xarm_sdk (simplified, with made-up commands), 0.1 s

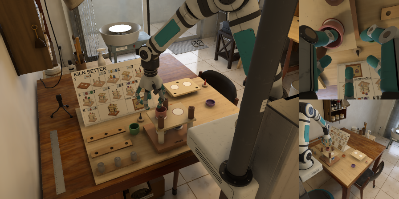R 469 224 218, 0 0 -100, 90 44 0, 71, tips 0 -44 147, 42 -13 146, 26 35 147, -26 36 147, -42 -14 147. Base. Camera -374 554 860, 77 -29 -57, -38 -93 -4
arm.set_servo_cartesian([469.1, 223.9, 218.3, -180.0, 0.0, 116.0])
arm.set_gripper_position(384)
arm.move_thumb(0.0, -43.7, 146.9)
arm.move_index(41.8, -13.5, 146.5)
arm.move_middle(25.7, 35.1, 146.5)
arm.move_ring(-25.6, 35.6, 146.7)
arm.move_little(-41.6, -13.7, 146.9)
base.move(0.0, 0.0, 0.0)

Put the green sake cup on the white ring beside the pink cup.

arm.set_servo_cartesian([493.8, 263.5, 203.4, -179.8, 0.0, 120.1])
arm.set_gripper_position(383)
arm.move_thumb(0.0, -43.8, 147.0)
arm.move_index(42.0, -13.6, 146.4)
arm.move_middle(25.1, 34.4, 146.5)
arm.move_ring(-25.6, 35.8, 146.6)
arm.move_little(-41.8, -13.7, 146.8)
base.move(0.1, 0.2, 0.0)
